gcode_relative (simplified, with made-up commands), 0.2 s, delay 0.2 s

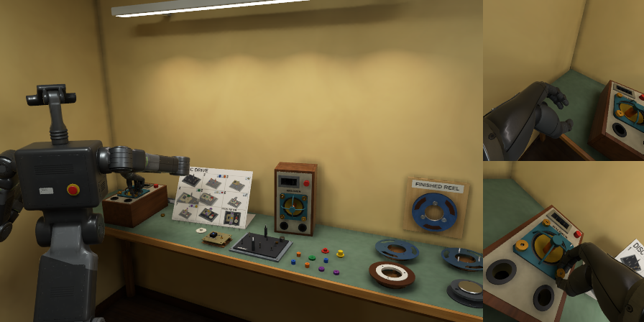R 418 -173 153, 1 0 -100, 92 -40 1, 14, tips 14 32 124, 24 62 125, 6 61 126, -10 42 56, -22 41 51. L 403 130 222, 25 -66 -71, -94 -35 0, 29, tips 15 -25 124, 24 -68 125, 6 -69 126, -10 -40 66, -21 -39 60. Base. Camera -1505 -611 836, 96 -7 -26, -8 -100 -2

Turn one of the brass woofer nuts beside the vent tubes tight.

T1 G91 G1 X-0.1 Y-0.3 Z1.9 A0.1 B0.1 C0.6 S1.5
T1 M100 (thumb) -2.9 -10.3 3.0
T1 M100 (index) 1.2 4.3 1.6
T1 M100 (middle) 0.0 5.1 2.4
T2 G91 G1 X0.0 Y0.0 Z0.0 A0.0 B0.0 C0.0 S29.2
